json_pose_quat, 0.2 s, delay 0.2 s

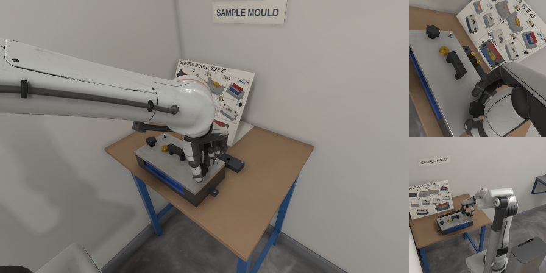R 523 3 101, -7 -6 -100, 86 50 -9, 51, tips 21 33 177, 35 109 180, 9 101 178, -14 57 94, -30 56 84. Base. Camera 226 -292 525, 60 54 -59, 64 -77 -6
{"arm": {"position": [0.523, 0.003, 0.101], "rotation": [0.017, -0.498, -0.866, 0.042], "gripper": 0.051, "thumb": [0.021, 0.033, 0.177], "index": [0.035, 0.109, 0.180], "middle": [0.009, 0.101, 0.178], "ring": [-0.014, 0.057, 0.094], "little": [-0.030, 0.056, 0.084]}, "base": [0.000, 0.000, 0.000]}

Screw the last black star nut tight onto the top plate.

{"arm": {"position": [0.519, -0.009, 0.105], "rotation": [0.000, -0.498, -0.867, 0.006], "gripper": 0.046, "index": [0.034, 0.101, 0.178], "ring": [-0.014, 0.057, 0.093], "little": [-0.029, 0.056, 0.085]}, "base": [0.000, 0.000, 0.001]}
